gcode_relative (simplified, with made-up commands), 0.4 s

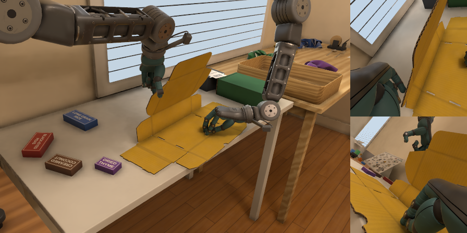R 19 -97 753, 48 43 -76, 56 52 65, 0, tips 12 48 121, 21 48 125, 3 52 126, -12 47 122. L 94 90 925, -23 14 -96, -80 54 27, 35, tips 15 -12 111, 15 -81 113, 6 -43 75, -10 -40 66. Base. Camera -450 680 1271, 56 -69 -46, -77 -64 4

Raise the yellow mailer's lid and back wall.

T2 G91 G1 X-29.9 Y6.5 Z-18.1 A-0.4 B-0.3 C-15.8 S34.8
